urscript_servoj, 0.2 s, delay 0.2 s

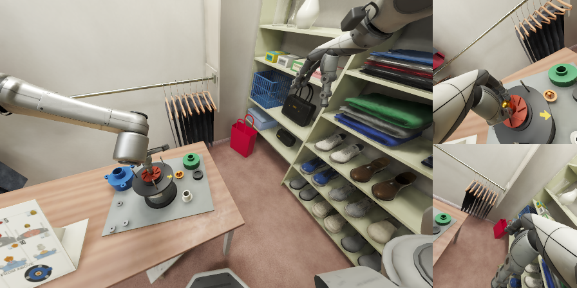R joints 64 84 -17 112 -94 100 -138, 499 -325 527, 0 0 -100, 100 0 0, 104, tips 9 -10 133, 25 112 135, 7 113 135, -11 113 131. L joints 105 58 -113 121 -121 72 -58, 543 214 219, 0 1 -100, -88 -47 0, 15, tips 16 -35 134, 26 -65 135, 7 -68 135, -11 -46 60. Torso joints 764. Base. Camera 138 -14 698, 73 -10 -68, -13 -99 0
servoj([1.1169, 1.4705, -0.2971, 1.9633, -1.6325, 1.7467, -2.4074]) # right
rq_move(0) # right
set_thumb([0.009, -0.010, 0.133]) # right
set_index([0.025, 0.112, 0.135]) # right
set_middle([0.007, 0.113, 0.135]) # right
set_ring([-0.011, 0.113, 0.131]) # right
servoj([1.8243, 1.0109, -1.9700, 2.1153, -2.1145, 1.2498, -1.0208]) # left
rq_move(218) # left
set_thumb([0.016, -0.035, 0.134]) # left
set_index([0.026, -0.065, 0.135]) # left
set_middle([0.007, -0.068, 0.135]) # left
set_ring([-0.011, -0.046, 0.060]) # left
set_torso([0.764])
set_base([0.000, 0.000, 0.0000])

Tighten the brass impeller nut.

servoj([1.1164, 1.4696, -0.2985, 1.9601, -1.6347, 1.7461, -2.4106]) # right
servoj([1.9174, 1.2055, -2.1798, 2.1061, -2.2158, 0.5379, -1.8232]) # left
rq_move(254) # left
set_thumb([0.016, -0.051, 0.129]) # left
set_index([0.025, -0.059, 0.133]) # left
set_middle([0.006, -0.059, 0.131]) # left
set_base([0.000, 0.000, -0.0003])
